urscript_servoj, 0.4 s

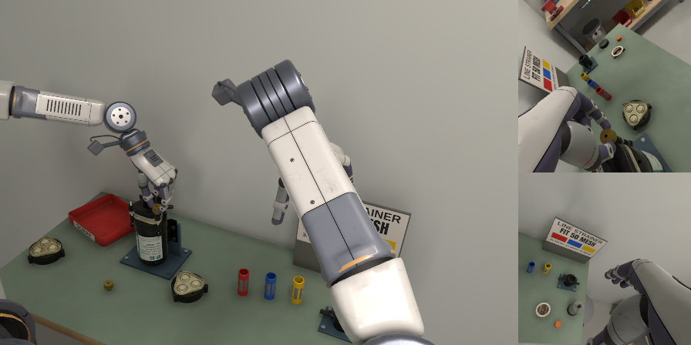R joints 105 53 -69 113 -101 98 -123, 512 -216 474, 0 0 -100, 100 0 0, 96, tips 15 -12 123, 21 106 124, 4 106 125, -13 107 122, -28 104 102. L joints 96 54 -109 89 124 -52 -54, 564 227 209, -1 1 -100, -26 97 1, 7, tips 11 -31 124, 17 -61 124, 6 -45 64, -10 -43 57, -22 -41 52. Torso joints 759. Camera 13 -544 875, 66 55 -52, 67 -74 6
servoj([1.8322, 0.9272, -1.2090, 1.9713, -1.7622, 1.7026, -2.1526]) # right
rq_move(0) # right
set_thumb([0.015, -0.012, 0.123]) # right
set_index([0.021, 0.106, 0.124]) # right
set_middle([0.004, 0.106, 0.125]) # right
set_ring([-0.013, 0.107, 0.122]) # right
set_little([-0.028, 0.104, 0.102]) # right
servoj([1.6829, 0.9354, -1.8979, 1.5488, 2.1652, -0.9063, -0.9455]) # left
rq_move(237) # left
set_thumb([0.011, -0.031, 0.124]) # left
set_index([0.017, -0.061, 0.124]) # left
set_middle([0.006, -0.045, 0.064]) # left
set_ring([-0.010, -0.043, 0.057]) # left
set_little([-0.022, -0.041, 0.052]) # left
set_torso([0.759])

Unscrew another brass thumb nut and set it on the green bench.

servoj([1.8298, 0.9237, -1.2122, 1.9696, -1.7663, 1.7008, -2.1516]) # right
servoj([1.9084, 0.9690, -2.1966, 1.7961, 1.6670, -0.5598, 0.0335]) # left
rq_move(255) # left
set_thumb([0.015, -0.049, 0.118]) # left
set_index([0.018, -0.046, 0.119]) # left
set_middle([0.006, -0.045, 0.062]) # left
set_ring([-0.010, -0.043, 0.056]) # left
set_little([-0.022, -0.042, 0.051]) # left
set_torso([0.761])
